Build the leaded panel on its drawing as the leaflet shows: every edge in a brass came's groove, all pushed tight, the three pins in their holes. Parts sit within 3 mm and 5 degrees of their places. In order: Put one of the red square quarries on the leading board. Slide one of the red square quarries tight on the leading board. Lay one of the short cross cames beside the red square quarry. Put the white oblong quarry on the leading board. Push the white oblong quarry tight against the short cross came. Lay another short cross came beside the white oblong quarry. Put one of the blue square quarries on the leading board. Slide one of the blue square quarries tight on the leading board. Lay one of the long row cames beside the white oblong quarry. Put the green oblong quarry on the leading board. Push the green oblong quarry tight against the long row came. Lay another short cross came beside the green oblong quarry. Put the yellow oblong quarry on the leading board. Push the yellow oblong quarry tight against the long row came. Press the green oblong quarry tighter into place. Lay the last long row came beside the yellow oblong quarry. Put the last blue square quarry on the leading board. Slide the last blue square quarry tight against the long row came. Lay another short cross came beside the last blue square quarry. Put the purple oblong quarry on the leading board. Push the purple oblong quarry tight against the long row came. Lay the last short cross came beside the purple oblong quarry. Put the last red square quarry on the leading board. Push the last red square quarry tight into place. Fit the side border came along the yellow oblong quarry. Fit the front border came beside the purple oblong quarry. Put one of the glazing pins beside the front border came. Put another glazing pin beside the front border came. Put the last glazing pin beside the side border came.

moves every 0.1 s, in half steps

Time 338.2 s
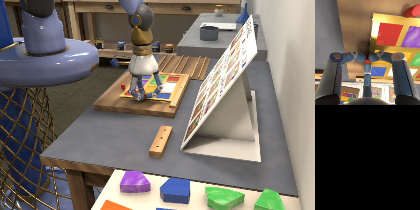C526 R487598469501600501564498577008t500487632i511506632m490506632e442469484

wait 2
Rt500503498i495497497m505497497
Rt500500501i499500500m501500500
Rt500499500i501500500m499500500
Rt500498500i501501500m499501500
Rt500498499i502501499m498501499
Rt500497500i502501500m498501500
Rt500495500i505503500m495503500
Ri504503500
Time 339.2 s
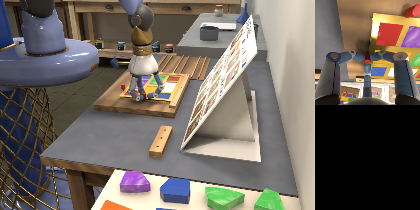C526 R487598469501600501564498577019t500482632i516508632m485508632e442469484

Ri502502500
hold
hold
hold
hold
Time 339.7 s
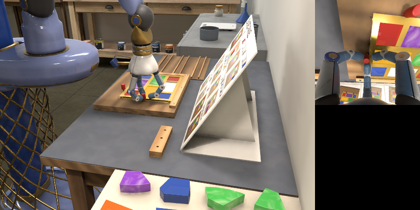C526 R487598469501600501564498577023t500480632i517509632m483509632e442469484

R498498501498500501500t500505500i496498500m504498500
R497496500
Rt500505500m504498500
Rt500504500i496498500m504498500
Rt500503500m504498500
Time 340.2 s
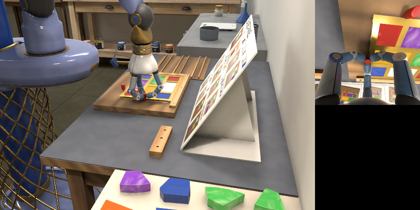C526 R487598469500600501564499577012t500486632i512507632m488507633e442469485

Rt500504500i496498500m504498500
Rt500500499i499499499m502499498
R500498500t500501498i497498497m503498497
hold
R500498500i497499498
hold
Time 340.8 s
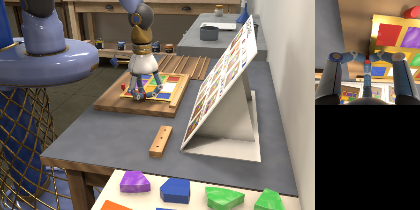C526 R487597469500600501564499577010t500487632i512506632m489506632e442469485

Ri498499499
hold
Rt500501500m502499499
Ri499500500m501500500
Rt500499500i500501500m499500500
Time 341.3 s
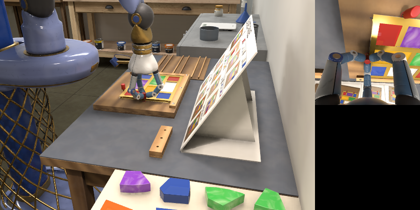C526 R487597469500600501564499577011t500486632i512506632m488506632e442469485

Rt500499500i501501500m499501500
Rt500498499i502501499m498501499
Rt500497500i503501500m498501500
Rt500496500i504502500m497502500
Rm496502500
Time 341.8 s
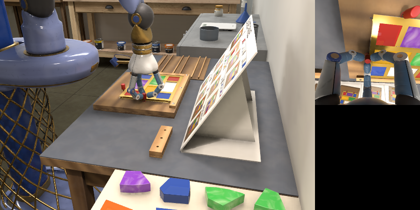C526 R487597469500600501564499577017t500483632i515508632m486508632e442469485

Rt500498500m497502500
Rt500499501i501501501
Rt500499501
hold
hold
R500482500t500495500i505503500m496503500
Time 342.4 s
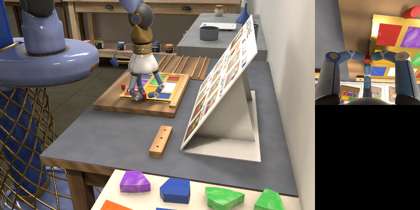C526 R487597469500600501564499577023t500480633i517510633m483510632e442469485

R501462502t500489501i510506500m491506500
R505440509t500486503i514508505m487508505
R514422517t500488506i512507507m488507507
R524406525
R528396534
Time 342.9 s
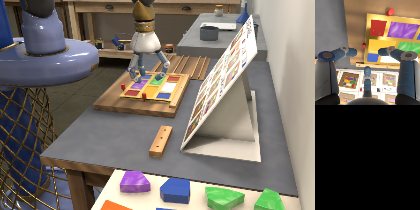C526 R490579472501600500564499577056t500464638i532518639m469518639e434460492

R530394535t500499501
R528400534t500498500
R522424526t500499500
R514450517
R509476508
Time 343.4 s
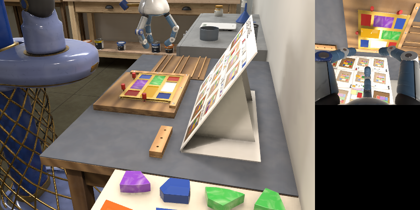C526 R496556480501600500564499577059t500463639i533519640m468519639e427454500

hold
R500500500
hold
hold
hold
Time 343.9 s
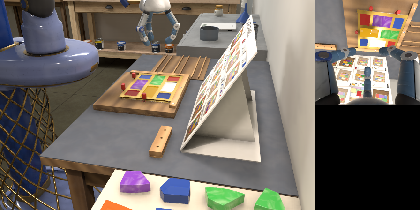C526 R496555480500600501564499577059t500463639i533519640m468519639e427454500

hold
hold
hold
hold
hold
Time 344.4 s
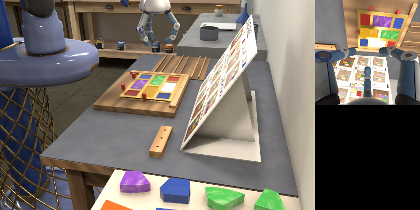C526 R496555480500600501564499577059t500463639i533519640m468519639e427454500

done
